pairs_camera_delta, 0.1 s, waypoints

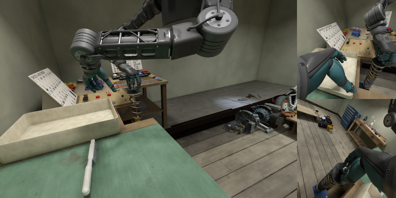R -85 -65 800, 6 94 35, 84 14 -52, 32, tips 15 23 124, 24 70 126, 6 70 125, -10 40 66. L -182 -47 599, 36 66 66, 79 16 -59, 91, tips 15 6 124, 21 -99 125, 4 -100 125, -13 -99 121. Base. Camera 1182, -7 -94 -35

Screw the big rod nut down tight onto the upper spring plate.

R: position x=+0 y=-1 z=+2 rotation rx=-2.4 ry=-38.7 rz=-14.7 grip=+1 thumb thumb_x=+0 thumb_y=+0 thumb_z=+0 index index_x=+0 index_y=+0 index_z=-1 middle middle_x=+0 middle_y=+1 middle_z=+0 ring ring_x=+0 ring_y=+0 ring_z=+0 | L: position x=+1 y=+1 z=+0 rotation rx=-0.1 ry=-0.4 rz=+0.1 thumb thumb_x=+0 thumb_y=+0 thumb_z=+0 index index_x=+0 index_y=+0 index_z=+0 middle middle_x=+0 middle_y=+0 middle_z=+0 ring ring_x=+0 ring_y=+0 ring_z=+0
